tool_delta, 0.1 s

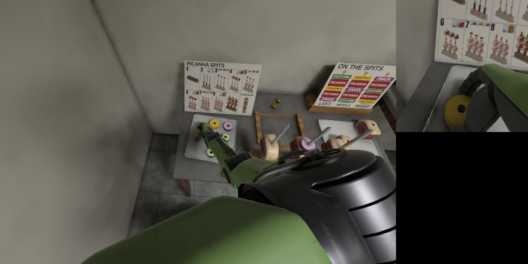R 2 869 486, -45 88 13, 29 0 96, 69, tips 15 5 124, 23 89 126, 6 89 125, -10 40 66. Base. Camera 894, 0 87 50, 100 0 0

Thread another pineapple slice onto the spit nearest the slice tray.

R499500501500500500501t500500500i500500500m500500500r500500501 B500500500
